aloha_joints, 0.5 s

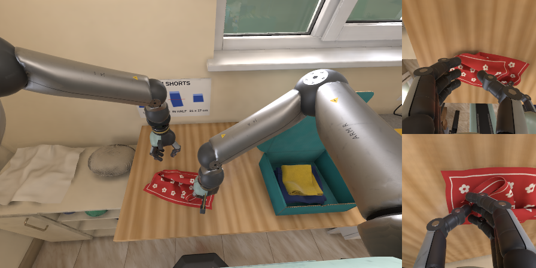R joints 93 11 -126 115 -55 -24 109, 411 -35 43, 20 6 -98, 15 98 9, 0, tips 0 -4 142, 23 4 144, 0 12 147, -23 3 144. L joints 109 17 -128 96 -58 14 -108, 536 113 146, -1 2 -100, -8 -100 -2, 27, tips 0 24 145, 23 -22 147, 0 -21 147, -23 -22 147. Torso joints 832. Base. Camera 134 -5 716, 66 -4 -75, -6 -100 0
[1.898, 0.302, -2.225, 1.683, -1.015, 0.251, -1.877, 0.22, 0.000, 0.024, 0.145, 0.023, -0.022, 0.147, 0.000, -0.021, 0.147, -0.023, -0.022, 0.147, 1.623, 0.197, -2.191, 2.015, -0.962, -0.412, 1.894, 0.00, 0.000, -0.004, 0.142, 0.023, 0.004, 0.144, 0.000, 0.012, 0.147, -0.023, 0.003, 0.144, 0.832, 0.000, 0.000, 0.000]

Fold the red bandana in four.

[1.869, 0.438, -2.207, 1.791, -1.032, 0.163, -1.611, 0.22, 0.000, 0.023, 0.145, 0.023, -0.021, 0.146, 0.000, -0.021, 0.146, -0.023, -0.021, 0.147, 1.637, 0.207, -2.157, 1.769, -0.939, -0.051, 1.594, 0.00, 0.000, -0.002, 0.141, 0.023, 0.005, 0.144, 0.000, 0.004, 0.145, -0.023, 0.005, 0.144, 0.832, 0.000, 0.000, 0.000]
